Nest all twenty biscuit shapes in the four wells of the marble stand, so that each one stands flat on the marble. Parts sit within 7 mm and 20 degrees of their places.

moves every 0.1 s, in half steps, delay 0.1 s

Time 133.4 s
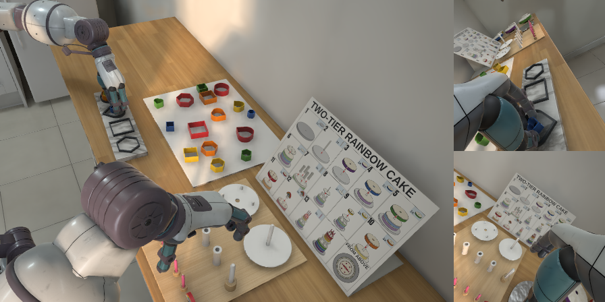C544 R497644340500600500584500554119t521486652i530630654m506630655e410651255 L414700509503600497434504575017t522461652i534421655m509428652e293655571

hold
hold
hold
hold
Lt502492499i498507498
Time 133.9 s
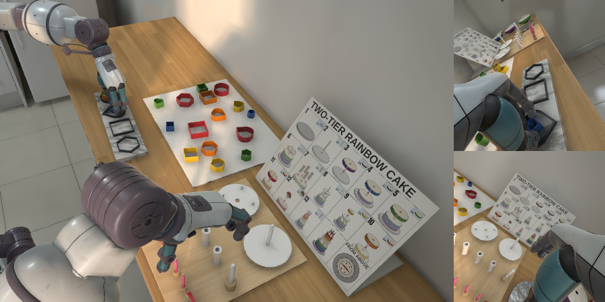C544 R497644340500600500584500554119t521486652i530630654m506630655e410651255 L414700509503600497434504575017t522462652i534421655m509428652e293655571

L500502500t501497499i499503499
Lt500501500i501500500
Li501500500m500499500
Lt500501500i500499500m500498500
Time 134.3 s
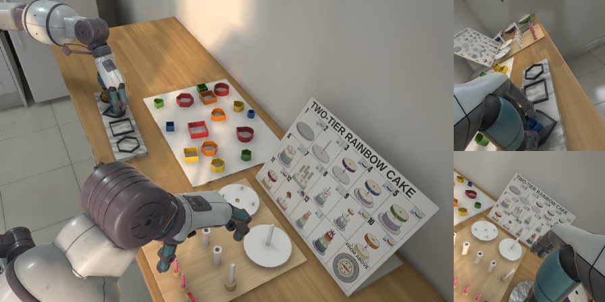C544 R497644340500600500584500554119t521486652i530630654m506630655e410651255 L414700509503600497434504575018t522462653i534420655m509428652e293655571

Lt500502500
Lt500503500i499498500m500497500
L501496501t500508501i500494500m500492501
L500478500t500514501i499490500m500487502
